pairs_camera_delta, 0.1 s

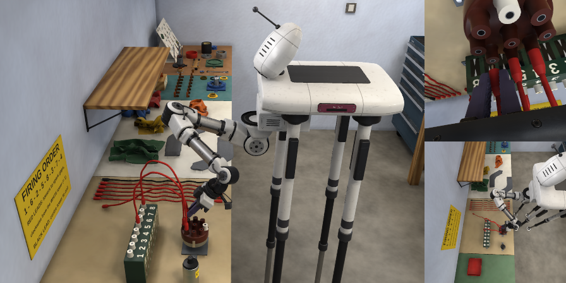R -86 270 1679, -64 66 40, -4 49 -87, 12. Base. Camera 1202, 0 -87 -49

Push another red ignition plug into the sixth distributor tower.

position x=+0 y=+4 z=+3 grip=-12
